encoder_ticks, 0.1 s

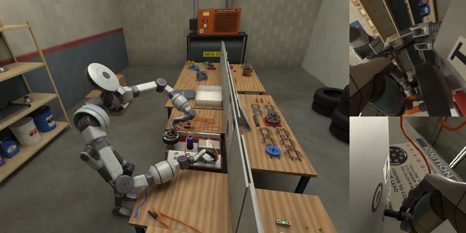R joints 64 29 -52 85 -54 -18 60, 938 -64 94, 92 -3 -40, 31 69 66, 13, tips 20 38 154, 36 70 156, 10 72 155. L joints 114 55 -120 86 -4 95 -18, 582 204 164, -4 -98 -17, 98 0 -18, 4, tips 18 -47 152, 37 -69 155, 8 -73 157. Torso joints 458. Base. Camera 875 -1159 1148, -18 84 -52, 98 18 -4
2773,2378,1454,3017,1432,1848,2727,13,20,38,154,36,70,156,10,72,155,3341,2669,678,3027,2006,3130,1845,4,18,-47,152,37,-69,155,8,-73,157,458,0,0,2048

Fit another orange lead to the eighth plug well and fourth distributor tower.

2771,2371,1459,3009,1424,1853,2730,0,24,73,141,30,50,148,8,56,148,3340,2668,678,3025,2004,3128,1841,0,29,-93,126,28,-43,142,7,-44,140,458,0,0,2048
